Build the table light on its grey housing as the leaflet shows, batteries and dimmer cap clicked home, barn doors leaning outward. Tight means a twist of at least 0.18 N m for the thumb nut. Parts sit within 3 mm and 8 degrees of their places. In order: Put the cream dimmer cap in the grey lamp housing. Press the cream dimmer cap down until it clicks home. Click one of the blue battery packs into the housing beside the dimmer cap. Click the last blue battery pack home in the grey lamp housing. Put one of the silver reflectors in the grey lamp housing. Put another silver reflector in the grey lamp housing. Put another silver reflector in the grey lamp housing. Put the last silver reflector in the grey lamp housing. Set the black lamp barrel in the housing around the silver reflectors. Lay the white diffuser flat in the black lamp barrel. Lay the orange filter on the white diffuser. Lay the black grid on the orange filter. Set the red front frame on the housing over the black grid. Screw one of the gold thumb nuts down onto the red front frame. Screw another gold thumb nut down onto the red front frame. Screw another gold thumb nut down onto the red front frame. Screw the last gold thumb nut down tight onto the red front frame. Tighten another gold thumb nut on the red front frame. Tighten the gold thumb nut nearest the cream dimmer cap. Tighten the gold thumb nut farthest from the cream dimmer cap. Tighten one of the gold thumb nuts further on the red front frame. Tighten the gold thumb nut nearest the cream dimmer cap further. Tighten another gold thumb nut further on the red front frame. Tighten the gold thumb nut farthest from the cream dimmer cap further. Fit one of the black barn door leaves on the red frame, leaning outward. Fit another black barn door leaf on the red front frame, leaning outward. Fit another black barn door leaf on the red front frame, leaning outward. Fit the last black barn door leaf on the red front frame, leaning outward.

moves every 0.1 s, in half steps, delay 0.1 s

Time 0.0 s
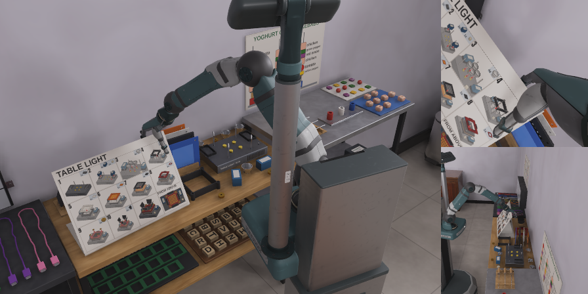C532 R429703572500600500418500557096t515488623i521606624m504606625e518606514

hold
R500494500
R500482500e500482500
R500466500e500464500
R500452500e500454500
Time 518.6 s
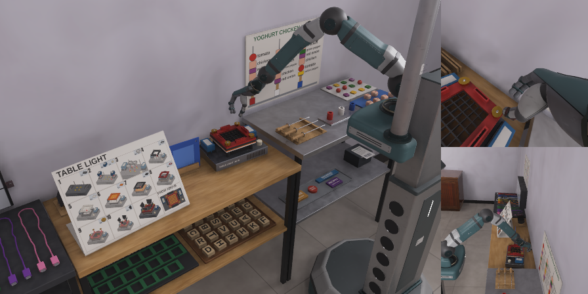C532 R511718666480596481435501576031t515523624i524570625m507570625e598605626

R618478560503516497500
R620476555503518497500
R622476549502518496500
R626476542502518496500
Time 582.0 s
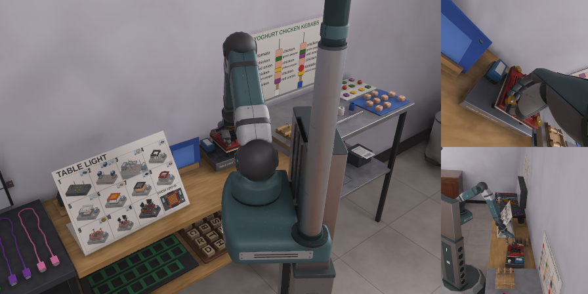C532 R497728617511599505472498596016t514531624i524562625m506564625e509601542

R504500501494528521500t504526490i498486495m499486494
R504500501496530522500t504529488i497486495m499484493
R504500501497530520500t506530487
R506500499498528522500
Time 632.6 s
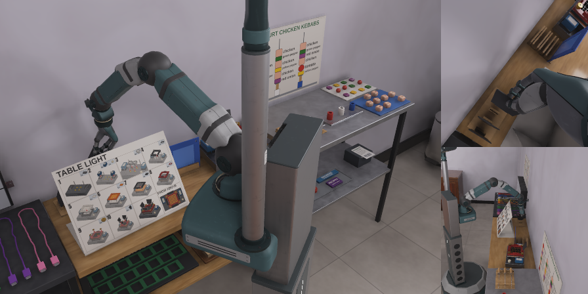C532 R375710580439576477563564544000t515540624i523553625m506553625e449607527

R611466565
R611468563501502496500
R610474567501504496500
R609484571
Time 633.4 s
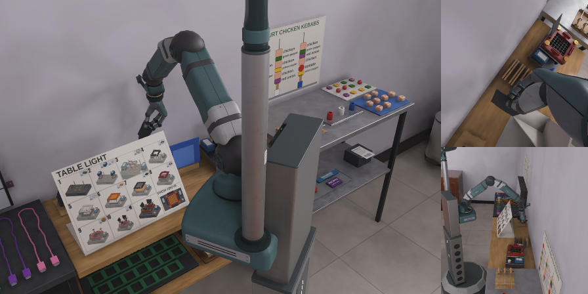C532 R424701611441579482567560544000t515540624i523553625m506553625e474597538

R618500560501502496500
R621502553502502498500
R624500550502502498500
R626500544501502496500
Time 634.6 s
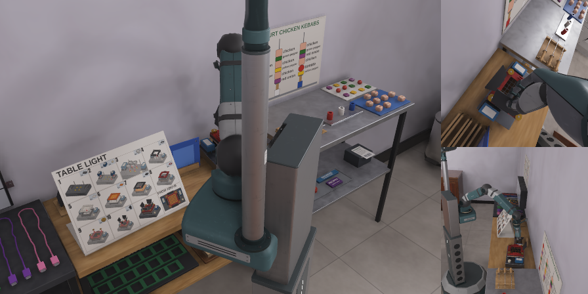C532 R501701642446583485573555541000t515541624i523553625m506553625e508609554

R611510536
R593524526500500498500
R562532516
R531532509
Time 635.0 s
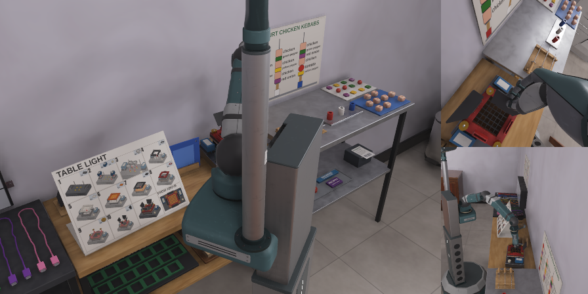C532 R523704649447584485574554541000t515541624i523553625m506553625e517620559

R510522502
R502512500
hold
R500500500
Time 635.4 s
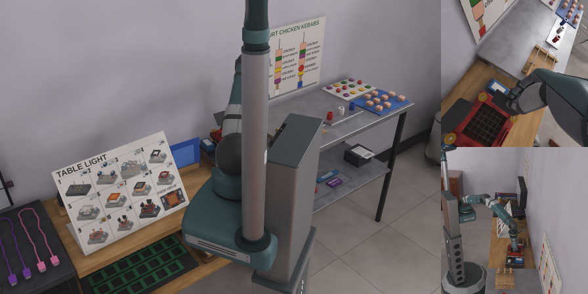C532 R525708650447584485574554541000t515541624i523553625m506553625e518622560

hold
hold
R500502500
R500506502
R499510504
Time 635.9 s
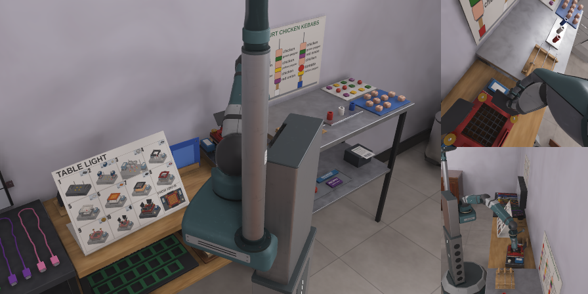C532 R525709650447584485574554541000t515541624i523553625m506553625e518622559

R499512504
R500512502
R500512500
R498510500
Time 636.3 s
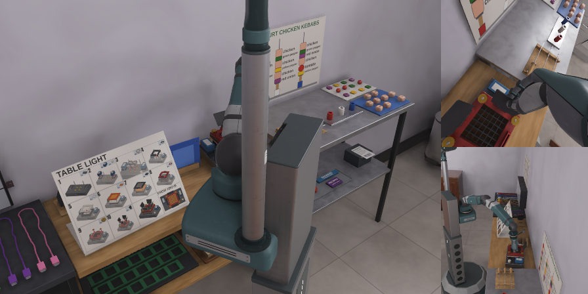C532 R525711651447584485574554541000t515541624i523553625m506553625e518624560

R498510500
hold
R500504498
Rt500512495i499493497m500493496
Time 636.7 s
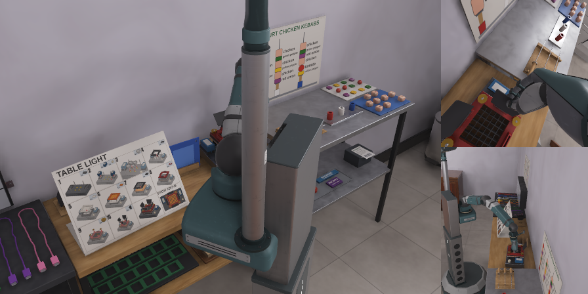C532 R525713651447584485574554541000t515541624i523553625m506553625e518625561

hold
hold
R497502497
R493504494
R491504494500498500500
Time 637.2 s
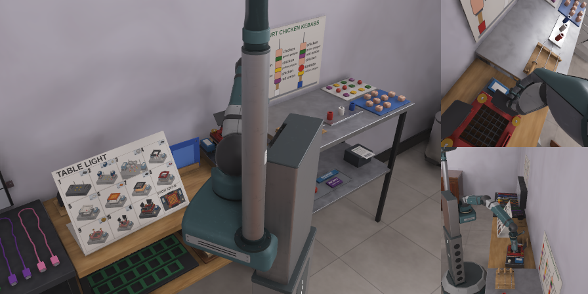C532 R524713650447584485574554541000t515540623i524552625m506553625e517624560

R491504494
hold
hold
hold
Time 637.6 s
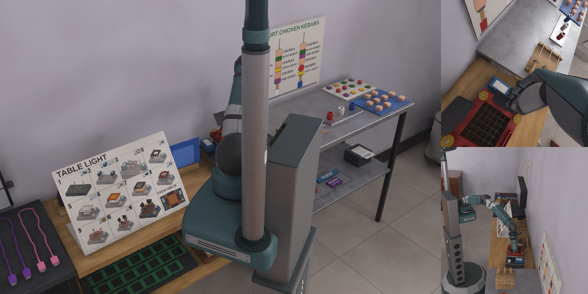C532 R523714649447584485574554541000t515540624i524552625m506553625e517623560

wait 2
Rt500507498i499497499m500497498
Rt499500500i500499500m500499500
Rt500498500i500502500m500502500
Rt500496500i500504500m500504500
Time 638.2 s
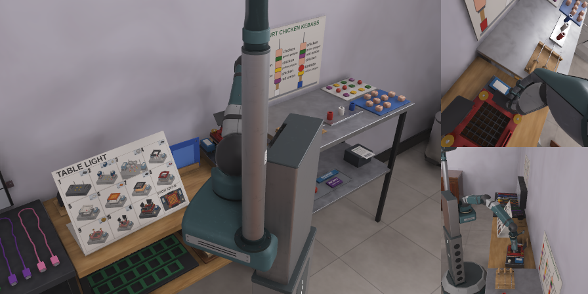C532 R523714649447584485574554541000t514539624i524553625m507554625e517623560

Ri500504500m500504500
Ri500504500m500504500
Ri500504500m500503500
Rt501499500
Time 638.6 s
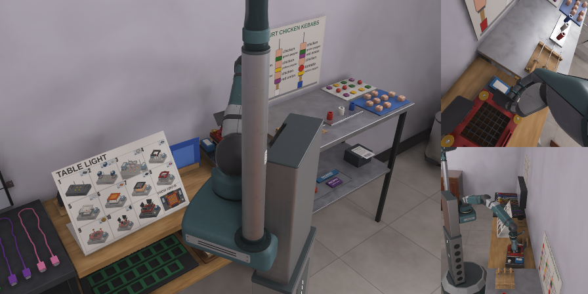C532 R523714649447584485574554541008t514535624i524558625m507559625e517623560

R502494500t501498500
R506482501
R510472502500502500500
R512466503
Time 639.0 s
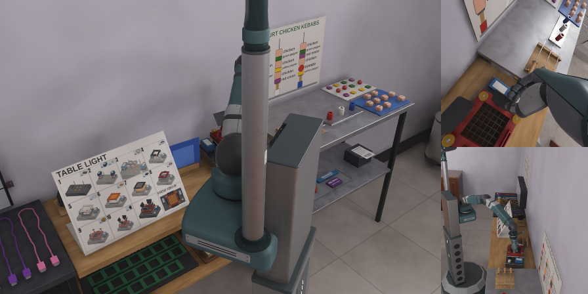C532 R524712650447584485574554541011t515534624i524560625m507560625e517623560

R509472504
R504482501
R502494500
hold
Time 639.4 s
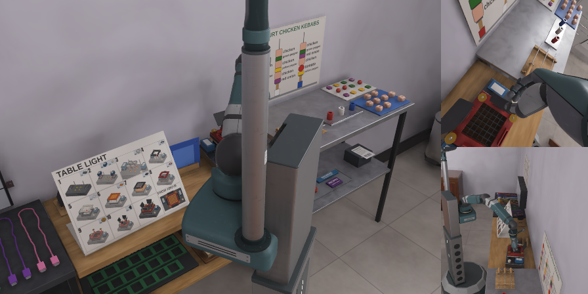C532 R525707650447584485574554541011t515533624i524560625m507560625e518621559

hold
hold
R487490493t500499500i499501500m500502500
R470478487
R441466479502498500500i500501500
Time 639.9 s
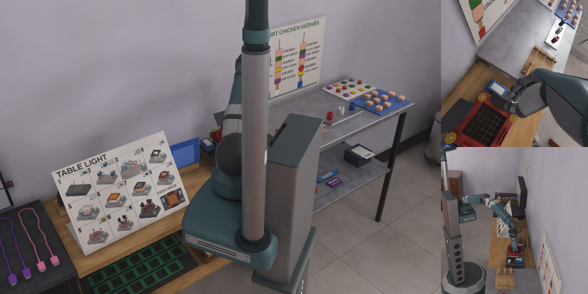C532 R524705649447584485574554541012t515533624i524560625m507561625e516618558

R416462472
R394470469500498502500
R382484468
R376494469500498502500
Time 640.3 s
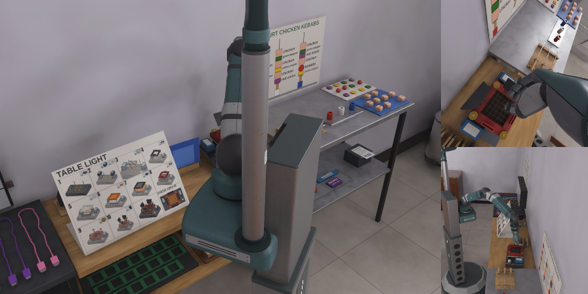C532 R509699644447583486573554542013t515533624i524561625m507561625e510609554

R375498465500498502500
R376498457500498502500
R377500453500498502500
R380500447499498504500
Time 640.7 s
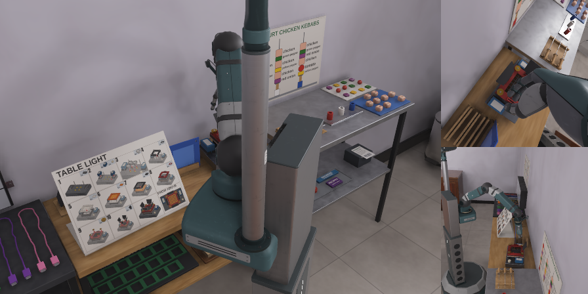C532 R480699635445582485571556543013t515533624i524561625m507562625e496600548

R383500444
R384500440500498502500
R384504440500496502500
R383508444498496502500
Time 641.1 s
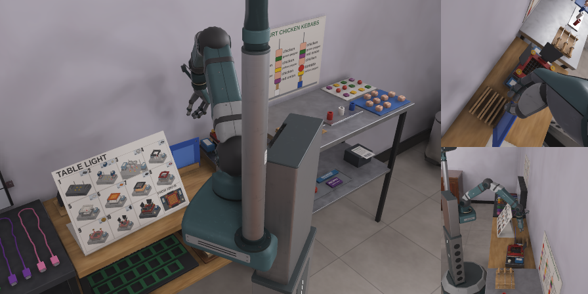C532 R458699625443581484569557544013t515533624i524561625m507562625e488596543

R382512448498498502500
R380514449499498504500
R380514447500496502500
R383514444498496502500
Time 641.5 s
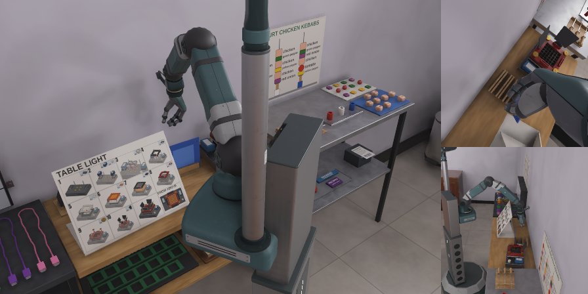C532 R433701614442580482567559545013t515533624i524561625m507562625e477596538

R386514438498496502500
R390514433499496504500
R391514427499496504500
R396516422
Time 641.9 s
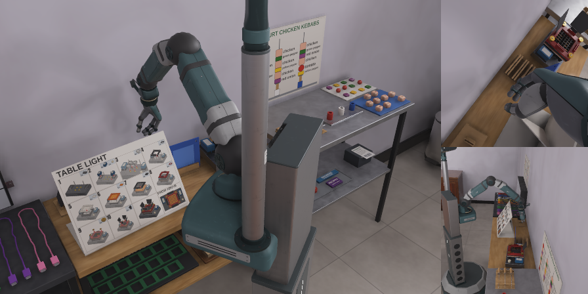C532 R410704601441578479565561546013t515533624i524561625m507562625e466598534

R399518421498496502500
R400522425498496502500
R396528430
R393538436500500502500
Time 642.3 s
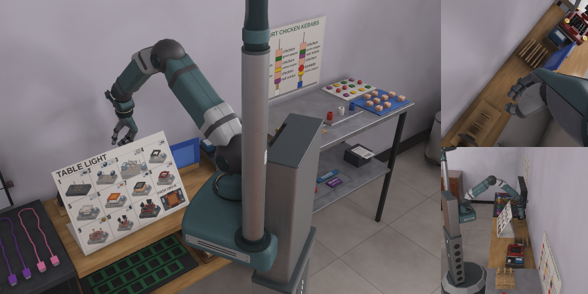C532 R385709583441577476563563547013t515533624i524561625m507562625e453603528

R394544440500500502500
R398548443500500502500
R402550444500500502500
R421558450500500502500
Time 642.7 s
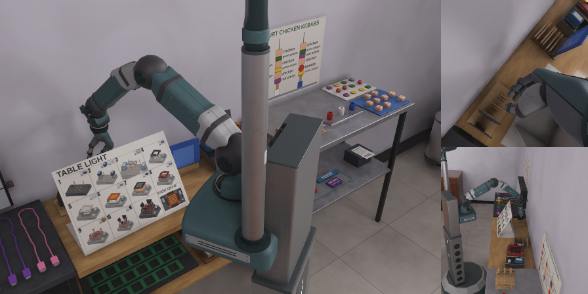C532 R366717572440576475562564546013t515533624i524561625m507562625e443612525

R443562463500500502500
R470552479
R488536491
R498518500
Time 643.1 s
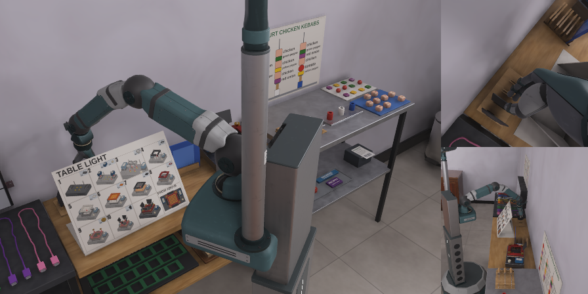C532 R353729564439575474561565545013t515533624i524561625m507562625e434626523

R500508500
hold
hold
hold
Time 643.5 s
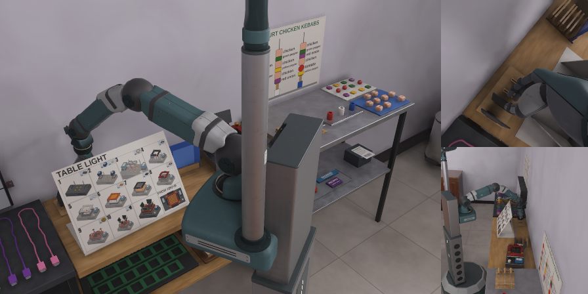C532 R353731563439575474561565545013t515533624i524561625m507562625e434627523

R496512499
R489526495500498500500
R486534491
R486530491500498500500
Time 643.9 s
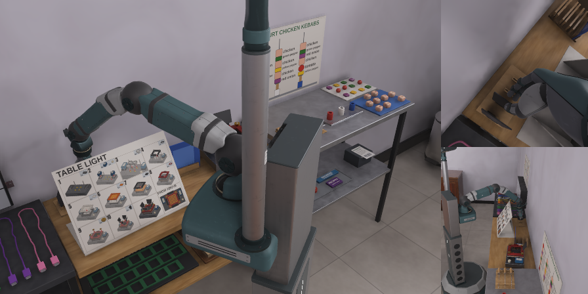C532 R351735563440575474561565546013t515533624i524561625m507562625e433629523

R493518494
hold
hold
hold
Rt500504500i500496500m500496500
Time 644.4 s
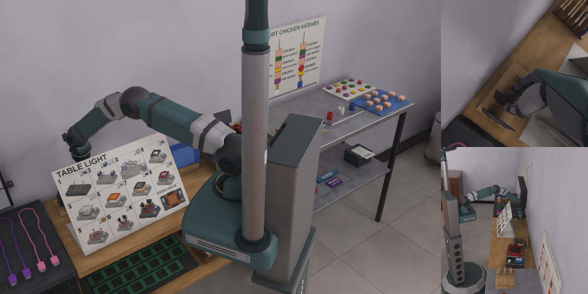C532 R350738562440575474560565546013t515533624i524561625m507562625e431633522

hold
Ri500495500m500496500
Rt500503500i500495500m500496500
Rt500503500i500495500m500496500
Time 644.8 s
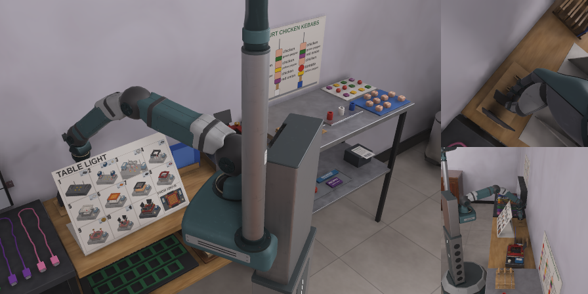C532 R350738562440575474560565546004t515537624i524556625m507557625e431633522

Ri500495500m500496500
Rt500503500i500497500m500495500
Rt500503499i499498499m500499499
Rt501509497i498496498m499498498
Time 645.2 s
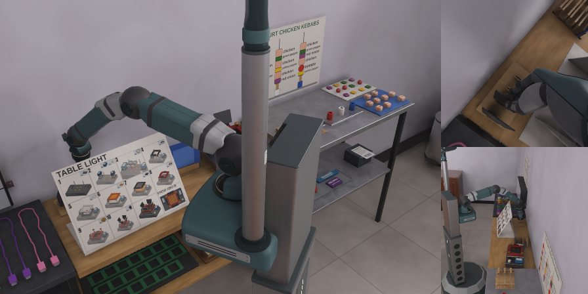C532 R350738562440575474560565546000t515537625i525553626m507553625e431633522

Rt502515494i498494497m499496497
Ri498493497m499495497
Ri498492497m500494497
hold
R500496500t501513495
R500488500
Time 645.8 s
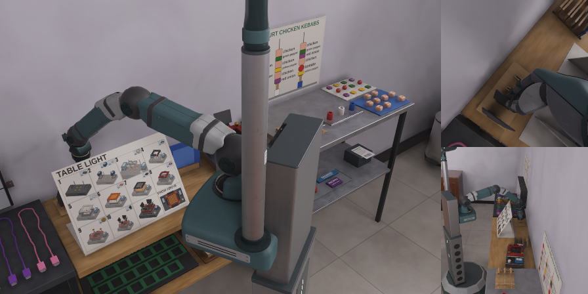C532 R350738562440575474560565546000t515540623i524553625m507553624e431633522

R502472500
R505454503
R512430509500502500500
R524414513500500498500
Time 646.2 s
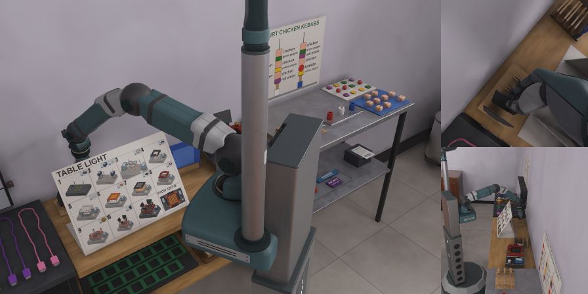C532 R350732562439575474560565546000t515540623i524552625m507553624e432629522

R540408523500490498500
R559414531503476495500
R578428537504454493500
R592440540504436491500
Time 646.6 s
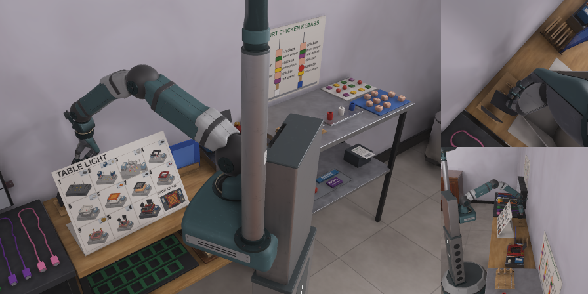C532 R359714566443576470558563551000t515540623i524552625m507553624e440614522

R600448538505426489500
R603452535503420488500
R600454528503420488500
R596456527500420490500
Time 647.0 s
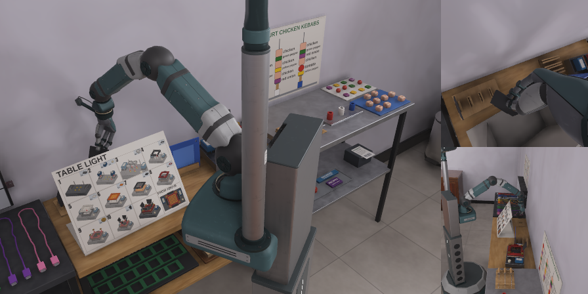C532 R380703574469581450529558576000t515540623i524552625m507553624e451603526

R590462536500420492500
R584470547500418492500
R577480560498418491500
R575488570495420493500
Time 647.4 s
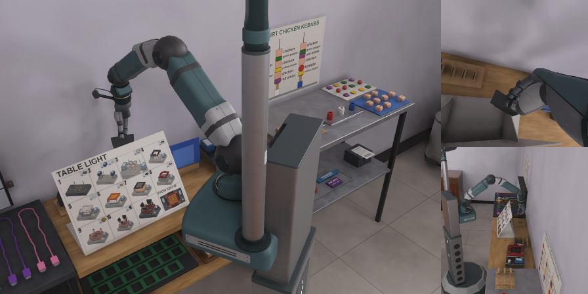C532 R401695581506582444486557581000t515540623i524552625m507553624e460598529

R576490572495420495500
R579490568495418495500
R583490561495418497500
R588492558494420499500
